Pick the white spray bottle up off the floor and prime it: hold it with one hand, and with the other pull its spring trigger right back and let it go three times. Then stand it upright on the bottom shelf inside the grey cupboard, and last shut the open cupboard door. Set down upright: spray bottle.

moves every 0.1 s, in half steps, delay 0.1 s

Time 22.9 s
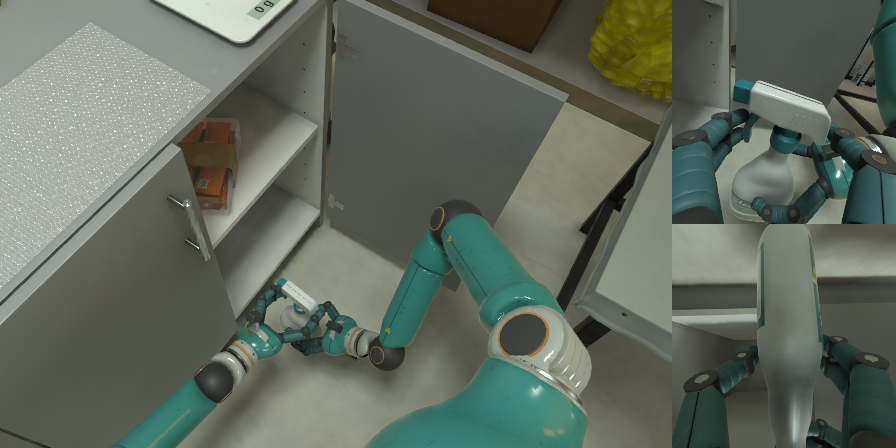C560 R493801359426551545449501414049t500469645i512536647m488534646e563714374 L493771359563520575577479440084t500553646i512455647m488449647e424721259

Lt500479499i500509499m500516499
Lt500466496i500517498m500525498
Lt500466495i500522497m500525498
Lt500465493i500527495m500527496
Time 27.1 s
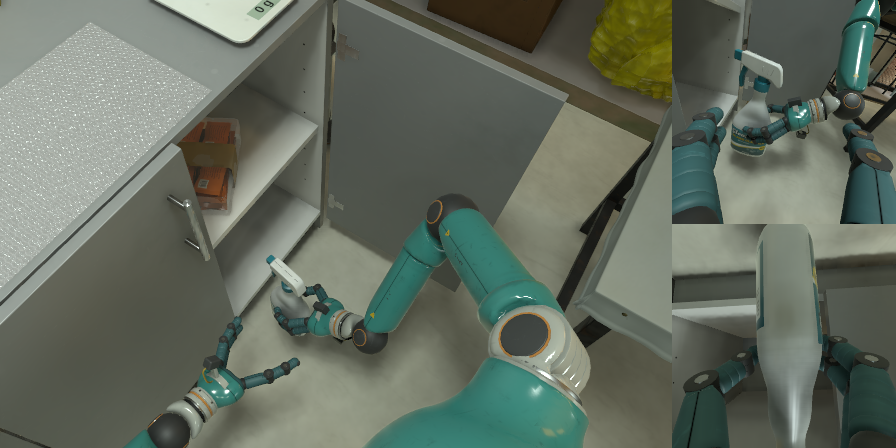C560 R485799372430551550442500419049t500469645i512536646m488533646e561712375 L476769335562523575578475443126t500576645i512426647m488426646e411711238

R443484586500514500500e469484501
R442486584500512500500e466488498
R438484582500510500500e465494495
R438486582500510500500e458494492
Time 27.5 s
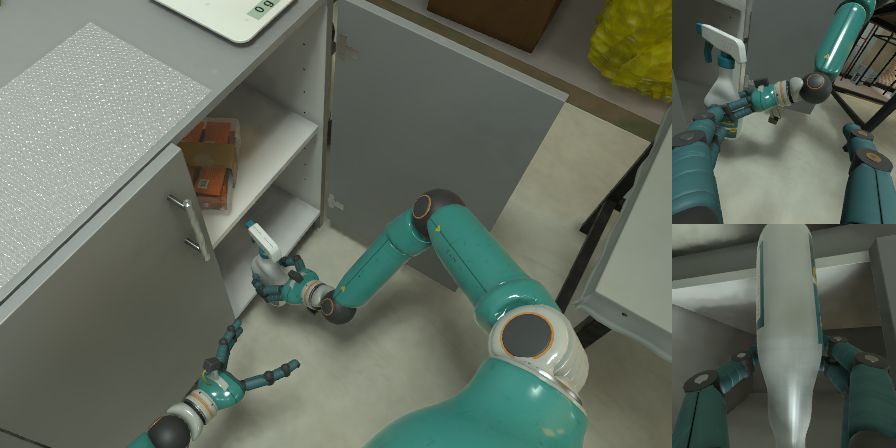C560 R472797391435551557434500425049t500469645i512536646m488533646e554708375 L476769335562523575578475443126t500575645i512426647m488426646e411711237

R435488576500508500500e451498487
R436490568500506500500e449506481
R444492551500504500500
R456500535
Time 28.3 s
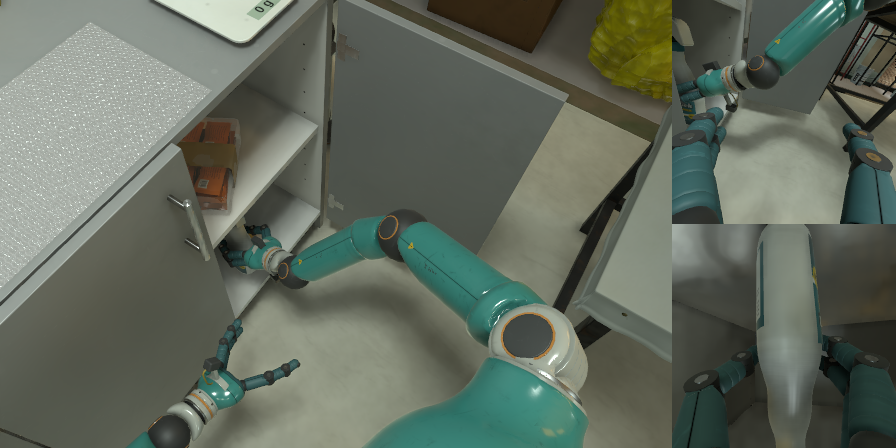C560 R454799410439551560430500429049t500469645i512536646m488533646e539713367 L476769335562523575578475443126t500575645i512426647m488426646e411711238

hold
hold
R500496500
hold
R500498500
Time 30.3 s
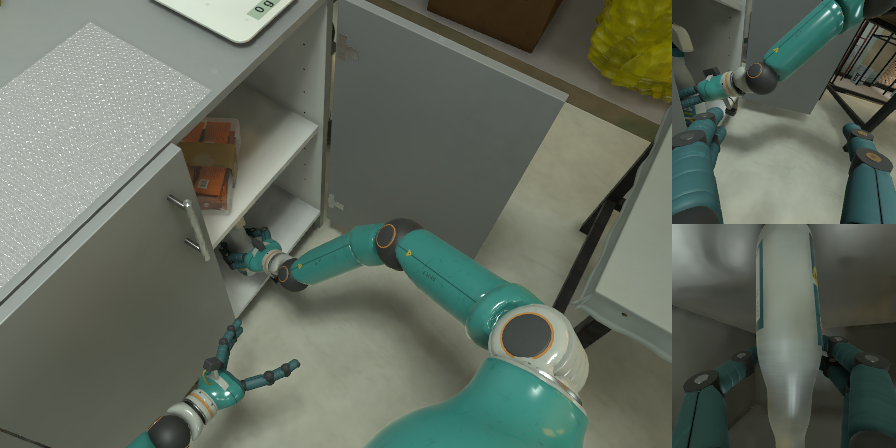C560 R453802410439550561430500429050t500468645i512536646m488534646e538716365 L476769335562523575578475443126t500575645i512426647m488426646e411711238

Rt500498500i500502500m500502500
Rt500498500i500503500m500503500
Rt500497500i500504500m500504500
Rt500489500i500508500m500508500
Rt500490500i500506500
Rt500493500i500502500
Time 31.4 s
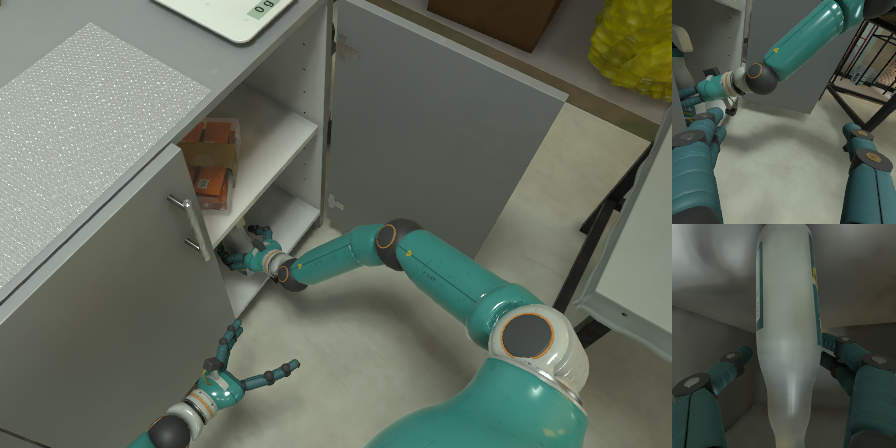C560 R453802410439550561430500429071t500456645i512544646m488543646e538716365 L476769335562523575578475443126t500575645i512426647m488426646e411711238

R527490475t500477500i500520500m500523500
R534486465t500477500i500520501m500520501
R547482455t500484500e537476530
R555478446501500498500t500493500i500510500m500508500e539470531
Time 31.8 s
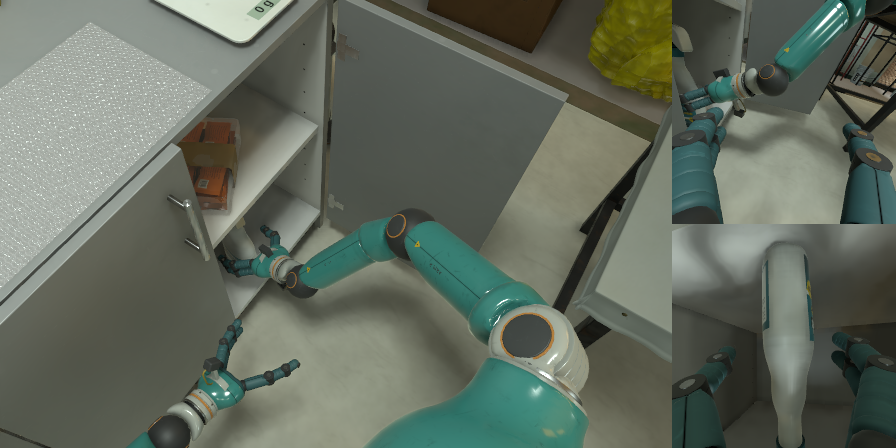C560 R460799404439550561430500429121t500429646i512567647m488568647e546712371 L476769335562523575578475443126t500575645i512426647m488426646e411711238

R555464452501502494500t500498499e534464531
R547450464503506488500m500503499e524454529
R543430478507510484500e516444527
R538416489509512480500t500499500e510434526
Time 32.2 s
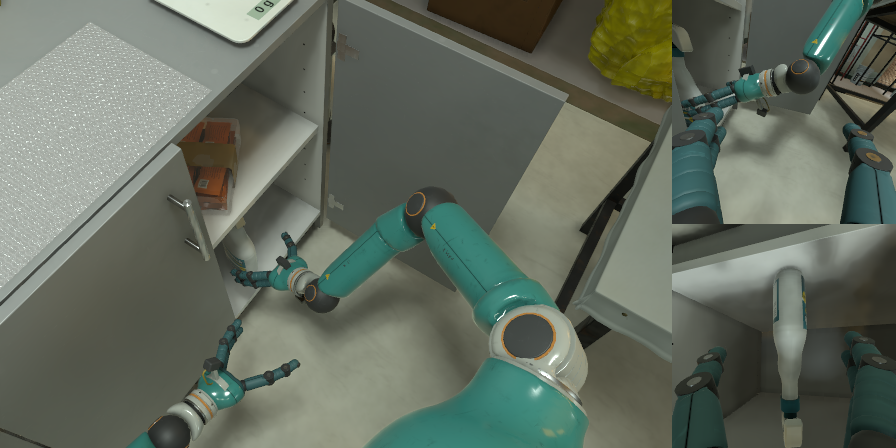C560 R470792395442552563428504430126t500426645i512574647m488574647e551705376 L476769335562523575578475443126t500575645i512426647m488426646e411711238

R534408498509514476500e503428523
R530404503508514473500e501428518
R526402505511514472500e496428514
R524404509511514472500e488430508
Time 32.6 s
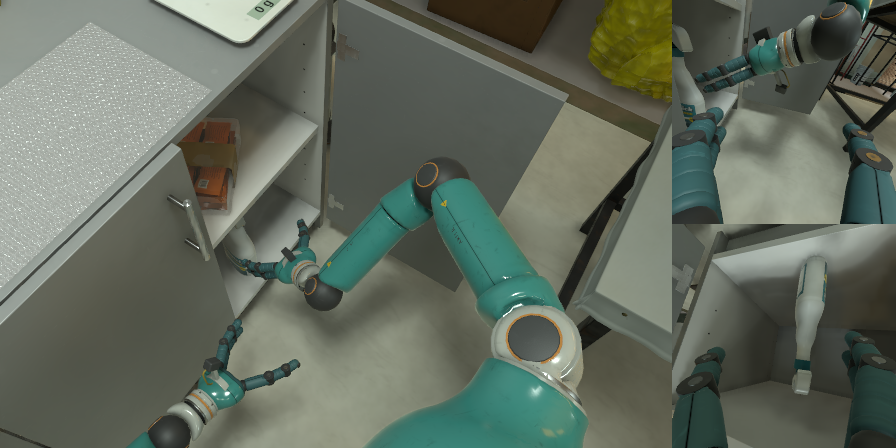C560 R479773394458557571425521438126t500424645i512574647m488574646e552690381 L476769335562523575578475443126t500575645i512426647m488426646e411711238

R521410512510514474500
R517414512508514477500
R514434508506512481500
R508456506504508486500
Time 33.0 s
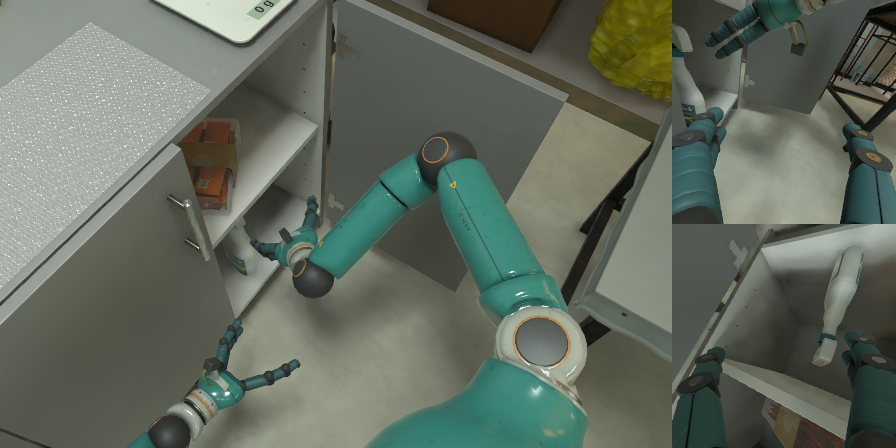C560 R484751396477558579425541448126t500424645i512574647m488574646e551675382 L476769335562523575578475443126t500575645i512426647m488426646e411711238

R503478503503504493500
hold
R500500500
hold
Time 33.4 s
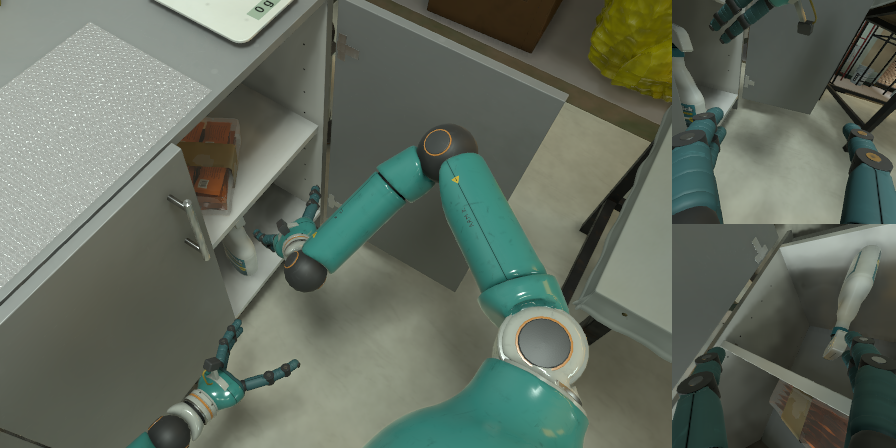C560 R486747397482557580426546451126t500424645i512574647m488574646e550673382 L476769335562523575578475443126t500575645i512426647m488426646e411711238

hold
R500502500e498496499 Le502498501
Re497494497 L500502500e505496502
Re495492496 Le509492504
R500502500e496492494 L500502500e510488507
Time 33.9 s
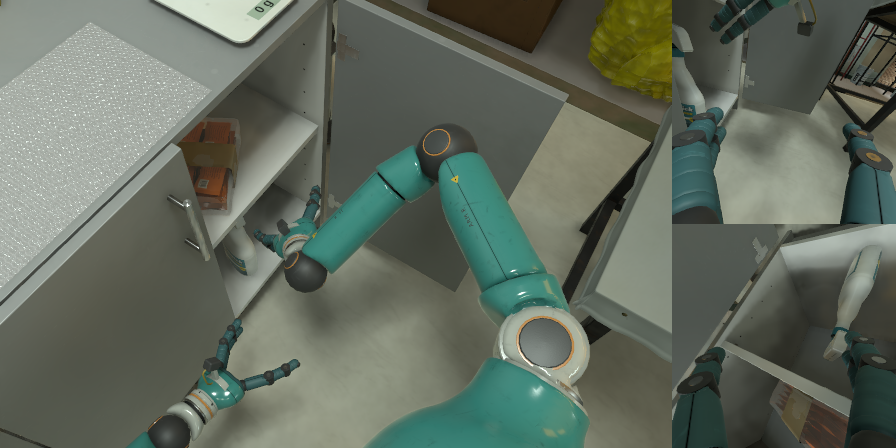C560 R486747397482557580426546451126t500424645i512574647m488574646e550673382 L476769335562523575578475443126t500575645i512426647m488426646e411710238

R499504502e495490491 Le514484508
Re494486489 Le518482508
R500500500e495484487 Le520480509
Re495484487 Le522480510
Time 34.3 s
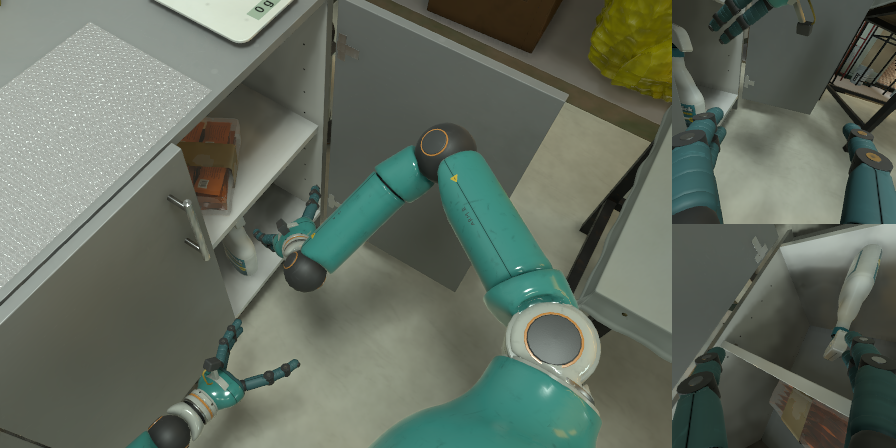C560 R485748397482557580426546451126t500424645i512574647m488574646e549669379 L476769335562523575578475443126t500575645i512426647m488426646e415706240

Re495486487 Le521482507
R500500500e497486488 L500500500e519484506
R500500500e498490490 Le515486505
R500496500e501492494 L497498501
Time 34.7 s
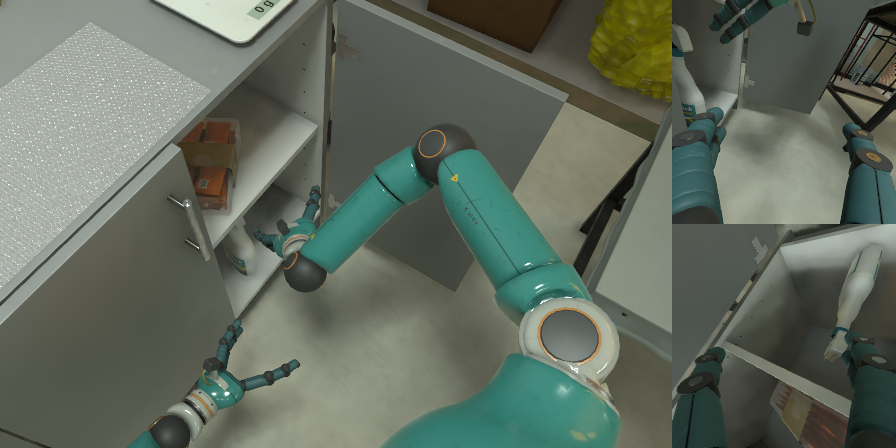C560 R485748397482557580426546451126t500424645i512574647m488574646e548667377 L476769335562523575578475443126t500575645i512426647m488426646e419703242

Re501496498
R500500500
L500500500
hold
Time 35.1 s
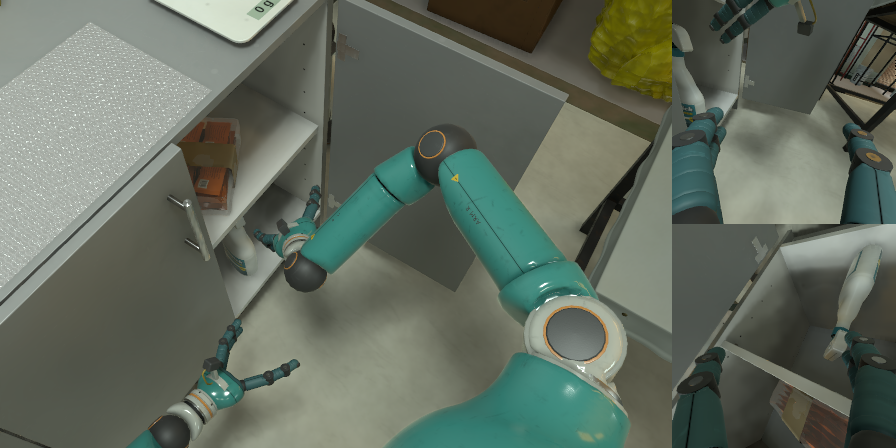C560 R486748397482557580426546451126t500424645i512574647m488574646e548667376 L476769335562523575578475443126t500575645i512426647m488426646e420702242

hold
R504480500498504499500
R510460498497508501500
R517432497496514500500
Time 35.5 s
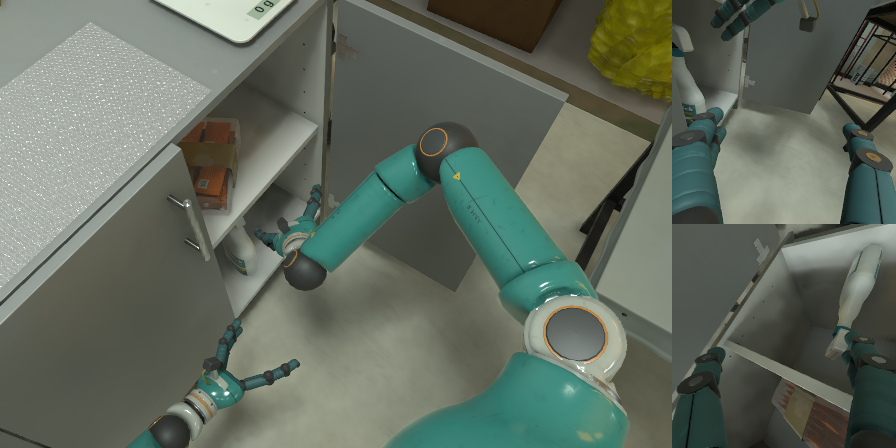C560 R486745397484558580425545452126t500425645i512574647m488574646e548666377 L476769335562523575578475443126t500575645i512426647m488426646e420702242

R525416498494520499500e520444509
R529400500492522498500e527434508
R531396499491522500500e536436508
R533394500490520502500e540436505
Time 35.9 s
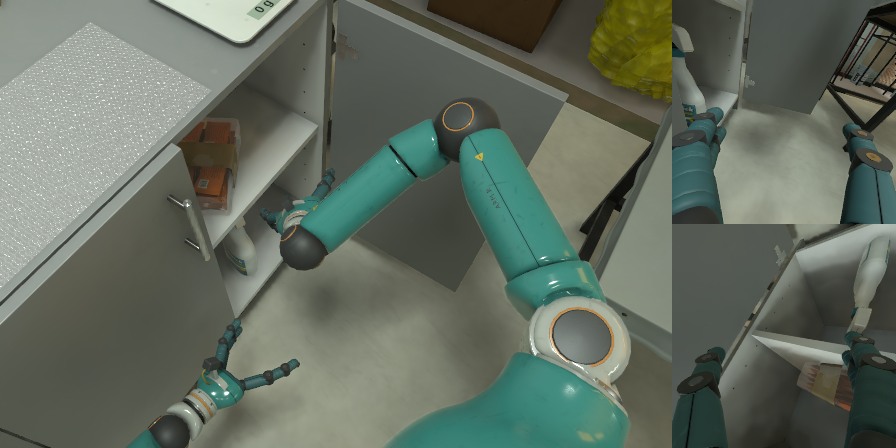C560 R493723396496563578418543462126t500425645i512574647m488574646e555651379 L476769335562523575578475443126t500575645i512426647m488426646e420702242

R534398502490520502500
R535396505488520501500
R537396506488518501500
R539396507488516503500
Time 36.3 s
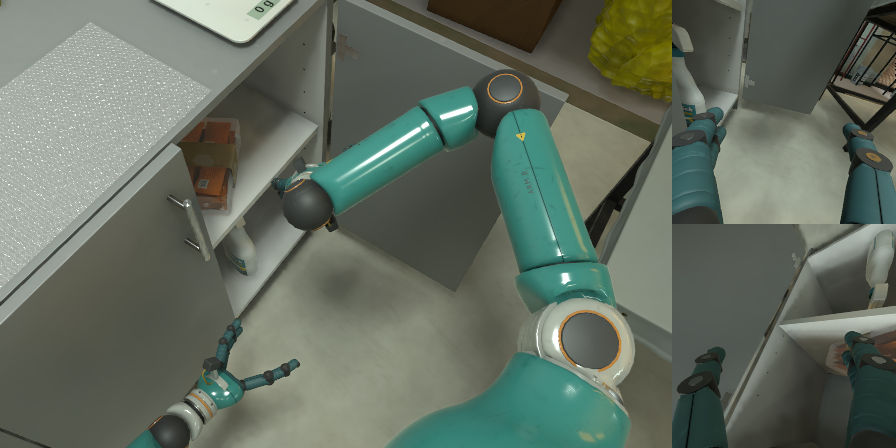C560 R500704397505568573413539469126t500425645i512574647m488574646e563642379 L476769335562523575578475443126t500575645i512426647m488426646e420702242

R540398509487514505500e554454492
R543400513486514507500e560456490
R544400514486512507500e560462488
R548400515485510509500e563470487
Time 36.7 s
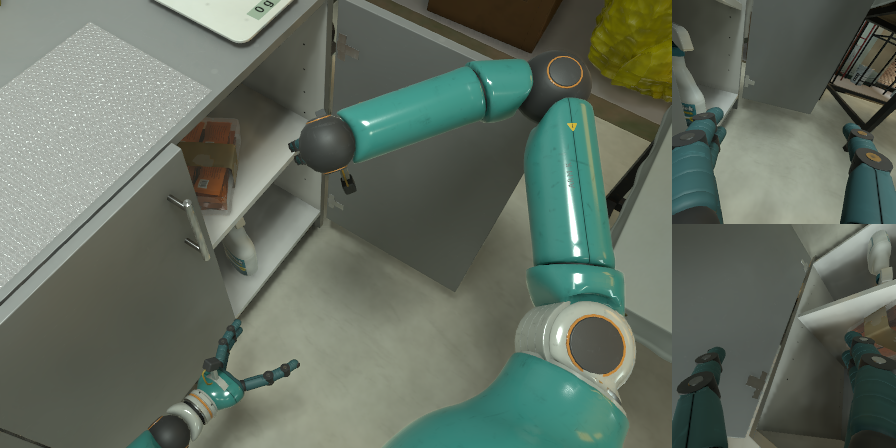C560 R509682399509575565409532474126t500425645i512574647m488574646e575632378 L476769335562523575578475443126t500575645i512426647m488426646e420702242

R551404519484508510500e564476485
R554408522483506512500e564486485
R557408524482504516500e561498486
R565412527481502518500e561506486
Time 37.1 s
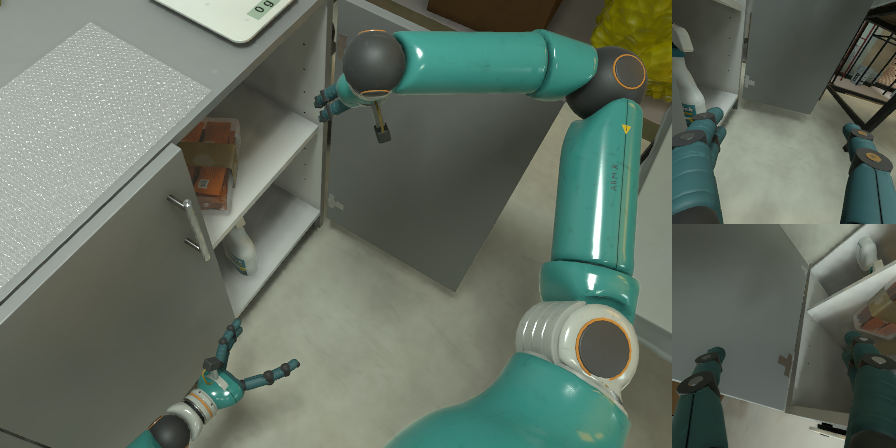C560 R520661403505584555405521476126t500425645i512574647m488574646e589627375 L476769335562523575578475443126t500575645i512426647m488426646e420702242

R572420531480500520500e561514486
R579434534479496521500
R587450535478494523500
R589478532482492525500
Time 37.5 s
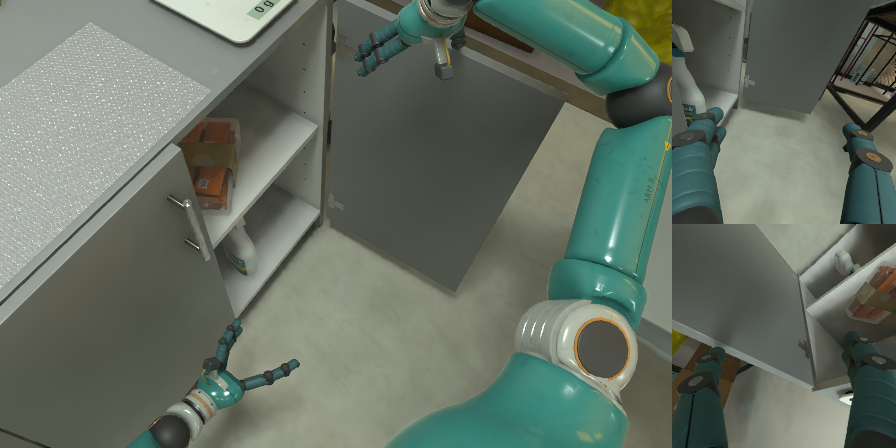C560 R536645409490591541404502472126t500425645i512574647m488574646e603629371 L476769335562523575578475443126t500575645i512426647m488426646e420702242

R583510525485490524500
R571542517488492517500
R557558506493494510500
R533552491498496505500
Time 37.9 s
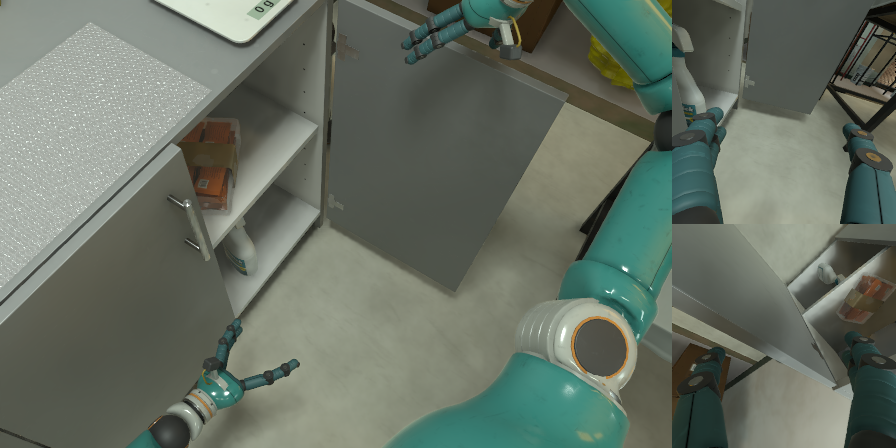C560 R552649414474592530407484467126t500425645i512574647m488574646e620635364 L476769335562523575578475443126t500575645i512426647m488426646e420702242

R512534479499498502500
R490516469500496500500
R481502460500494500500
R477496459500494500500
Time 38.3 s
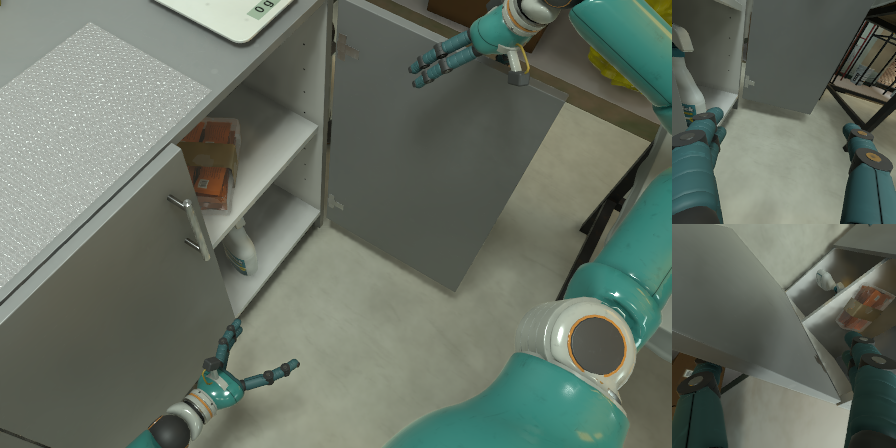C560 R553655408472592529408483464126t500424645i512574647m488574646e627638359 L476769335562523575578475443126t500575645i512426647m488426646e420702242

R475496458500494500500
R470496451502490501500t500501500
R463498437501484503500
R455498429501478503500
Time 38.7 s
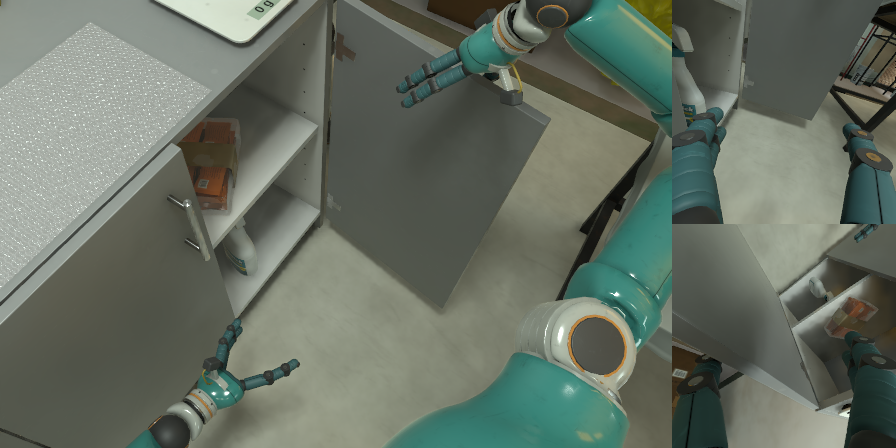C560 R548655398469591527411483458126t500425645i512574647m488574646e627637359 L476769335562523575578475443126t500575645i512426647m488426646e420702242

R448498426503474503500
R441498427502474505500
R439498431500474504500
R434500437500472504500
